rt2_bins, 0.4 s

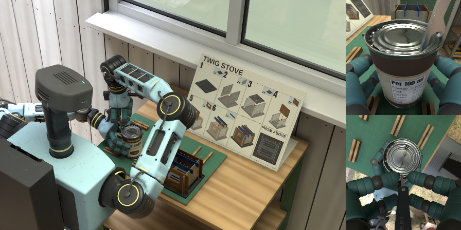R 401 59 173, 4 -10 -99, -89 -45 0, 9, tips 19 -12 109, 19 13 109, -19 13 109, -19 -13 110. L 414 38 66, 7 -96 -26, -100 -7 0, 64, tips 19 40 131, 19 -40 131, -19 -42 131, -19 42 131. Base. Camera -690 -845 1415, 64 41 -65, 56 -83 2

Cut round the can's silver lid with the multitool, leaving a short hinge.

0 128 128 126 128 128 128 234 128 128 128 128 128 128 128 128 128 128 128 128 128 128 128 128 128 128 144 128 128 128 128 126 129 128 126 128 128 129 128 128 128 128
